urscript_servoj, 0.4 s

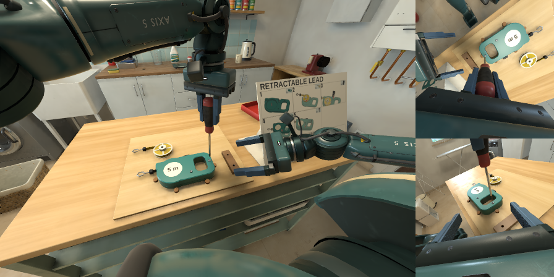R joints 63 109 -80 140 -27 22 -77, 337 -227 109, 51 77 -38, 83 -56 -1, 110. L joints 119 -17 -93 54 -60 97 -159, 409 -161 212, -1 -1 -100, 78 63 -2, 29. Torso joints 309. Base. Camera 109 -33 399, 73 -30 -62, -38 -93 0
servoj([1.1023, 1.8946, -1.3913, 2.4521, -0.4663, 0.3883, -1.3402]) # right
rq_move(1) # right
servoj([2.0723, -0.2951, -1.6164, 0.9480, -1.0519, 1.6845, -2.7673]) # left
rq_move(188) # left
set_torso([0.309])
set_base([0.000, 0.000, 0.0000])

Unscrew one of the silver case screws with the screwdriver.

servoj([1.1037, 1.8950, -1.3932, 2.4516, -0.4648, 0.3890, -1.3420]) # right
servoj([2.0629, -0.3142, -1.6267, 0.9366, -1.0629, 1.6862, -2.7784]) # left
rq_move(254) # left
set_base([0.000, 0.000, 0.0001])
